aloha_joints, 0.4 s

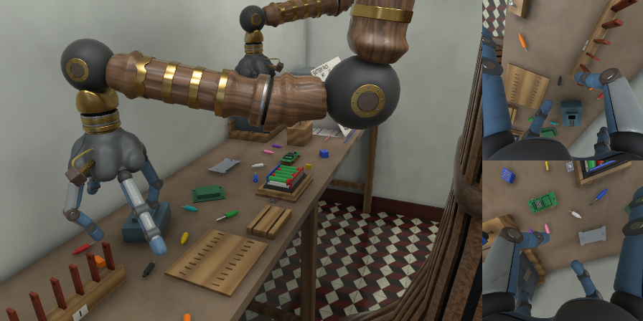R joints 64 53 -107 100 51 -83 18, 588 -279 192, 0 0 -100, 89 45 0, 68, tips 0 -48 178, 145 0 158, 0 39 173, -142 0 161. L joints 12 3 11 101 0 -103 -134, 524 419 158, 1 0 -100, 36 93 0, 71, tips 0 45 179, 146 0 158, 0 -45 179, -144 0 160. Torso joints 633. Base. Camera 34 820 513, 46 -80 -39, -88 -47 -5
[0.201, 0.047, 0.196, 1.761, -0.002, -1.800, -2.336, 0.36, 0.000, 0.045, 0.179, 0.146, 0.000, 0.158, 0.000, -0.045, 0.179, -0.144, 0.000, 0.160, 1.109, 0.933, -1.863, 1.743, 0.885, -1.447, 0.306, 0.35, 0.000, -0.048, 0.178, 0.145, 0.000, 0.158, 0.000, 0.039, 0.173, -0.142, 0.000, 0.161, 0.633, 0.000, 0.000, 0.000]

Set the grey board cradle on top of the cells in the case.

[0.201, 0.047, 0.196, 1.760, -0.002, -1.800, -2.336, 0.36, 0.000, 0.045, 0.179, 0.146, 0.000, 0.158, 0.000, -0.046, 0.179, -0.147, 0.000, 0.156, 1.025, 0.870, -1.809, 1.649, 0.845, -1.438, 0.425, 0.32, 0.000, -0.042, 0.176, 0.145, 0.000, 0.158, 0.000, 0.039, 0.173, -0.146, 0.000, 0.158, 0.633, 0.000, 0.000, 0.000]
